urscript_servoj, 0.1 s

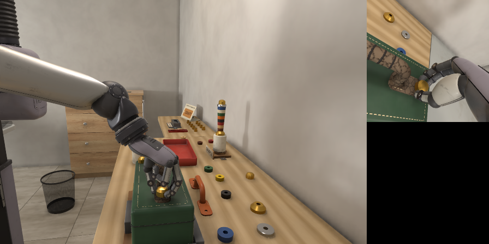R joints 154 78 10 111 59 50 -114, 484 -376 942, 1 0 -100, 92 -40 1, 16, tips 12 25 104, 20 53 106, 4 53 105, -8 36 47. Torso joints 793. Base. Camera 454 -783 1168, 17 96 -21, 99 -17 2
servoj([2.6830, 1.3593, 0.1828, 1.9319, 1.0261, 0.8671, -1.9957])
rq_move(205)
set_thumb([0.012, 0.025, 0.104])
set_index([0.020, 0.053, 0.106])
set_middle([0.004, 0.053, 0.105])
set_ring([-0.008, 0.036, 0.047])
set_torso([0.793])
set_base([0.000, 0.000, 0.0000])

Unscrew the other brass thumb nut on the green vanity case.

servoj([2.6582, 1.3368, 0.2004, 1.9336, 1.0227, 0.8932, -1.9172])
rq_move(246)
set_thumb([0.012, 0.024, 0.104])
set_index([0.020, 0.054, 0.106])
set_middle([0.004, 0.054, 0.105])
set_base([0.000, 0.000, 0.0004])
